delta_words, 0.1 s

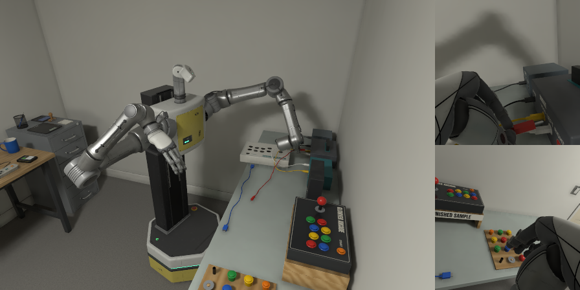R -175 571 933, 25 97 3, 55 -12 -82, 104, tips 9 -10 133, 25 112 135, 7 113 135, -11 113 131. L 499 824 1489, 54 81 23, -10 33 -94, 0, tips 18 -41 122, 20 -58 124, 7 -48 73, -11 -45 64. Base. Camera 904, -1 47 88, 100 1 0

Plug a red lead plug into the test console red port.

R right 0 tipaway 0t500500500 L right 11 down 19 away 6 tipaway 1 cw 5 tipleft 1 open 1t500495498i500504498m500500500r500500499 B500500500
